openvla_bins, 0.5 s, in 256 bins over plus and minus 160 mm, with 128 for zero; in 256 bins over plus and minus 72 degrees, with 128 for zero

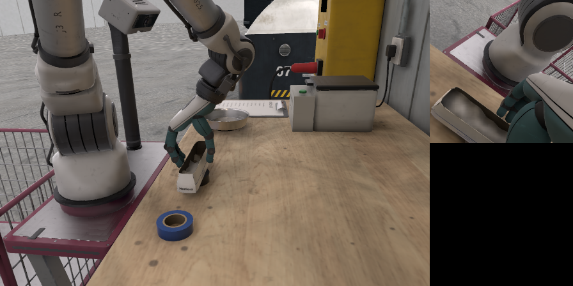R -45 34 711, 17 92 35, -98 12 16, 50, tips 15 14 124, 21 78 125, 4 79 126, -13 79 122. Camera 341, -4 -93 -37

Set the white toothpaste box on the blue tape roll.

129 131 129 128 128 128 61 128 133 128 128 122 128 128 120 128 128 121 128
